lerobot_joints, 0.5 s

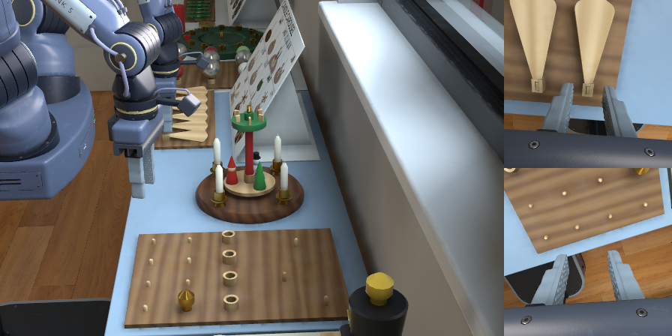R joints 43 8 12 114 -25 50 -3, 325 -418 176, 0 0 -100, -24 -97 0, 40. L joints -29 42 -18 128 -25 18 39, 334 125 50, 0 0 -100, 0 -100 0, 30. Torso joints 506. Base. Camera 442 -1519 743, 5 90 -44, 100 -6 -1
{"right_j1.pos": 43.1, "right_j2.pos": 8.0, "right_j3.pos": 11.6, "right_j4.pos": 113.7, "right_j5.pos": -24.5, "right_j6.pos": 50.0, "right_j7.pos": -3.2, "right_grip.pos": 37, "left_j1.pos": -28.6, "left_j2.pos": 41.9, "left_j3.pos": -17.9, "left_j4.pos": 128.3, "left_j5.pos": -25.1, "left_j6.pos": 18.0, "left_j7.pos": 38.9, "left_grip.pos": 27, "t1.pos": 505.8, "forward.pos": 0.0, "left.pos": 0.0, "turn_left.pos": 0.0}

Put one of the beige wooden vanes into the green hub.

{"right_j1.pos": 61.4, "right_j2.pos": 11.5, "right_j3.pos": 9.0, "right_j4.pos": 109.4, "right_j5.pos": -19.6, "right_j6.pos": 44.6, "right_j7.pos": -37.8, "right_grip.pos": 37, "left_j1.pos": -28.7, "left_j2.pos": 41.7, "left_j3.pos": -17.9, "left_j4.pos": 128.3, "left_j5.pos": -25.1, "left_j6.pos": 18.2, "left_j7.pos": 38.9, "left_grip.pos": 27, "t1.pos": 504.8, "forward.pos": 0.0, "left.pos": -0.2, "turn_left.pos": 0.0}
